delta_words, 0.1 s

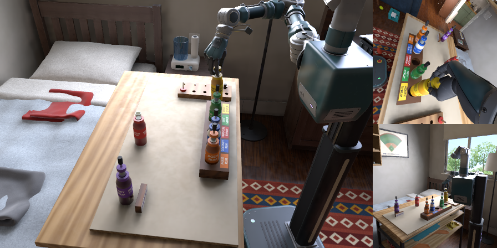R 142 678 1196, 5 100 7, -55 8 -83, 15, tips 16 31 124, 24 61 126, 5 61 125, -10 43 56, -22 42 51. Base. Camera 934, 1 63 78, 100 -2 0

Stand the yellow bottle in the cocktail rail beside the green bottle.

R right 1 down 20 tipaway 0 close 14t501515495i498490497m500494497r500500500l501499501 B500500500
